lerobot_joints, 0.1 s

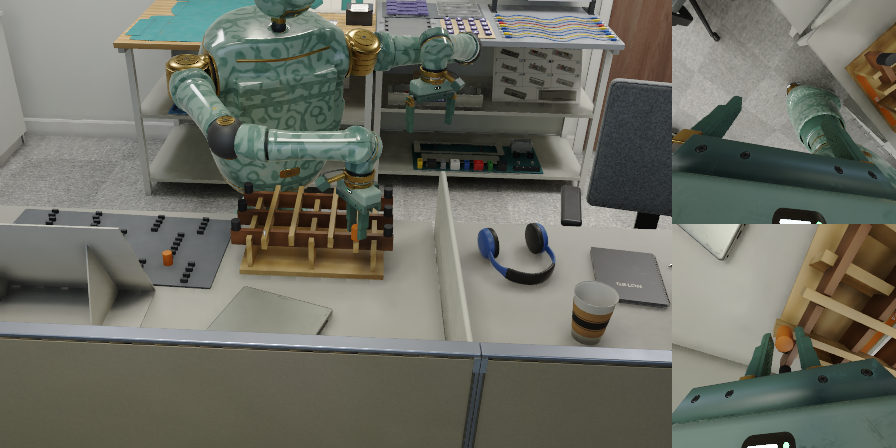R joints 96 7 -84 66 -135 113 106, 581 -20 136, 0 -1 -100, -100 -10 0, 30. L joints 77 81 -45 140 153 -134 109, 333 327 234, 0 0 -100, 0 -100 0, 110. Torso joints 239. Base. Camera 1801 -699 1007, -76 39 -52, 45 89 1
{"right_j1.pos": 96.5, "right_j2.pos": 6.8, "right_j3.pos": -84.5, "right_j4.pos": 66.3, "right_j5.pos": -134.8, "right_j6.pos": 113.3, "right_j7.pos": 106.4, "right_grip.pos": 28, "left_j1.pos": 76.8, "left_j2.pos": 81.3, "left_j3.pos": -44.5, "left_j4.pos": 139.7, "left_j5.pos": 153.3, "left_j6.pos": -134.3, "left_j7.pos": 108.7, "left_grip.pos": 100, "t1.pos": 239.2, "forward.pos": 0.0, "left.pos": 0.0, "turn_left.pos": 0.0}

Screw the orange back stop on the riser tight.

{"right_j1.pos": 98.5, "right_j2.pos": 7.0, "right_j3.pos": -87.9, "right_j4.pos": 66.3, "right_j5.pos": -129.6, "right_j6.pos": 109.9, "right_j7.pos": 81.3, "right_grip.pos": 28, "left_j1.pos": 76.9, "left_j2.pos": 81.3, "left_j3.pos": -44.5, "left_j4.pos": 139.7, "left_j5.pos": 153.3, "left_j6.pos": -134.3, "left_j7.pos": 108.8, "left_grip.pos": 100, "t1.pos": 239.2, "forward.pos": 0.0, "left.pos": -0.1, "turn_left.pos": 0.0}
